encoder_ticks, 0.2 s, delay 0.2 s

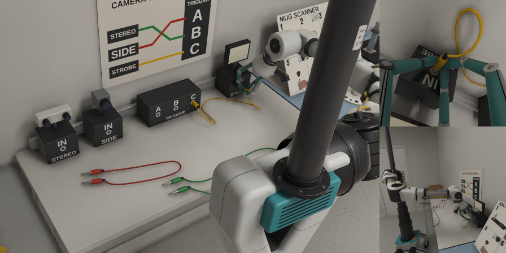R joints 62 60 -62 65 -102 57 86, 713 -466 48, 47 5 -88, -10 100 0, 8, tips 0 -16 199, 5 6 197, -3 6 198. Torso joints 369. Camera -354 414 995, 65 -41 -64, -48 -88 7
2750,2734,1339,2790,892,2694,3025,8,0,-16,199,5,6,197,-3,6,198,369

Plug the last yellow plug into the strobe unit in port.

2656,2797,1361,2877,902,2503,3042,0,0,-9,197,4,2,197,-1,1,197,369
